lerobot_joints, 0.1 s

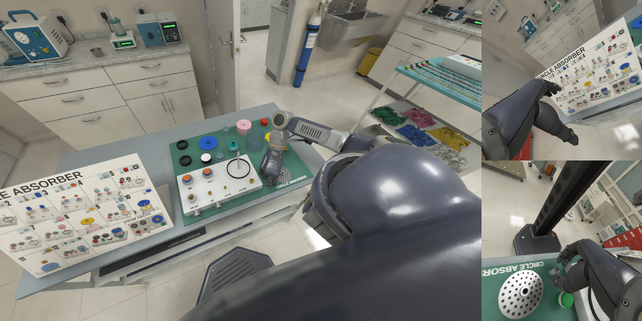R joints 78 70 -100 91 103 -98 -116, 314 -313 53, 0 0 -100, -67 74 0, 27, tips 15 26 124, 23 68 125, 6 68 125, -10 40 66, -22 39 60. L joints -91 -67 146 124 83 -114 16, 319 370 309, 0 0 -100, -100 0 0, 96, tips 15 12 123, 21 -106 124, 4 -106 125, -13 -107 122, -28 -104 102. Torso joints 557. Base. Head -30 54. Camera 95 -37 629, 51 -30 -81, -50 -86 0
{"right_j1.pos": 77.9, "right_j2.pos": 70.3, "right_j3.pos": -99.8, "right_j4.pos": 91.5, "right_j5.pos": 103.0, "right_j6.pos": -97.6, "right_j7.pos": -115.8, "right_grip.pos": 29, "right_thumb_x.pos": 15.1, "right_thumb_y.pos": 25.8, "right_thumb_z.pos": 124.4, "right_index_x.pos": 23.4, "right_index_y.pos": 68.2, "right_index_z.pos": 125.1, "right_middle_x.pos": 6.1, "right_middle_y.pos": 68.3, "right_middle_z.pos": 124.9, "right_ring_x.pos": -9.7, "right_ring_y.pos": 40.2, "right_ring_z.pos": 66.1, "right_little_x.pos": -21.6, "right_little_y.pos": 39.2, "right_little_z.pos": 60.0, "left_j1.pos": -90.7, "left_j2.pos": -66.7, "left_j3.pos": 145.7, "left_j4.pos": 124.1, "left_j5.pos": 82.7, "left_j6.pos": -113.7, "left_j7.pos": 16.0, "left_grip.pos": 100, "left_thumb_x.pos": 15.0, "left_thumb_y.pos": 12.0, "left_thumb_z.pos": 123.1, "left_index_x.pos": 21.1, "left_index_y.pos": -105.7, "left_index_z.pos": 124.2, "left_middle_x.pos": 4.0, "left_middle_y.pos": -106.2, "left_middle_z.pos": 125.3, "left_ring_x.pos": -12.5, "left_ring_y.pos": -106.9, "left_ring_z.pos": 121.5, "left_little_x.pos": -28.1, "left_little_y.pos": -104.4, "left_little_z.pos": 102.2, "t1.pos": 557.3, "forward.pos": 0.0, "left.pos": 0.0, "turn_left.pos": 0.0, "pan.pos": -30.3, "tilt.pos": 53.9}

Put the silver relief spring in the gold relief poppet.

{"right_j1.pos": 77.8, "right_j2.pos": 69.3, "right_j3.pos": -100.6, "right_j4.pos": 90.8, "right_j5.pos": 102.0, "right_j6.pos": -96.9, "right_j7.pos": -115.9, "right_grip.pos": 24, "right_thumb_x.pos": 15.0, "right_thumb_y.pos": 28.7, "right_thumb_z.pos": 123.9, "right_index_x.pos": 23.4, "right_index_y.pos": 66.7, "right_index_z.pos": 125.1, "right_middle_x.pos": 6.0, "right_middle_y.pos": 66.3, "right_middle_z.pos": 124.9, "right_ring_x.pos": -9.7, "right_ring_y.pos": 40.2, "right_ring_z.pos": 66.4, "right_little_x.pos": -20.6, "right_little_y.pos": 39.2, "right_little_z.pos": 59.1, "left_j1.pos": -90.7, "left_j2.pos": -66.7, "left_j3.pos": 145.7, "left_j4.pos": 124.1, "left_j5.pos": 82.7, "left_j6.pos": -113.7, "left_j7.pos": 16.0, "left_grip.pos": 100, "left_thumb_x.pos": 15.0, "left_thumb_y.pos": 12.0, "left_thumb_z.pos": 123.1, "left_index_x.pos": 21.1, "left_index_y.pos": -105.7, "left_index_z.pos": 124.2, "left_middle_x.pos": 4.0, "left_middle_y.pos": -106.2, "left_middle_z.pos": 125.3, "left_ring_x.pos": -12.5, "left_ring_y.pos": -106.9, "left_ring_z.pos": 121.5, "left_little_x.pos": -28.1, "left_little_y.pos": -104.4, "left_little_z.pos": 102.2, "t1.pos": 557.3, "forward.pos": -0.1, "left.pos": -0.1, "turn_left.pos": 0.0, "pan.pos": -30.2, "tilt.pos": 53.9}
